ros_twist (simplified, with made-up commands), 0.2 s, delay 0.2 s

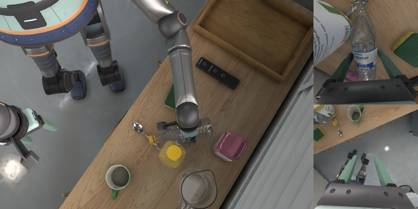R 489 19 341, -1 0 -100, 31 -95 0, 53. L 518 411 26, 8 9 -99, -99 -5 -9, 79. Camera 624 279 1039, -21 4 -98, 19 98 0

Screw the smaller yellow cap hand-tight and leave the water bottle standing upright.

right_twist: {linear: {x: 0.000, y: 0.000, z: 0.000}, angular: {x: 0.00, y: 0.00, z: 0.00}}
right_gripper: {position: 0.053}
left_twist: {linear: {x: 0.002, y: 0.003, z: 0.001}, angular: {x: 0.00, y: 0.01, z: 0.00}}
left_gripper: {position: 0.074}
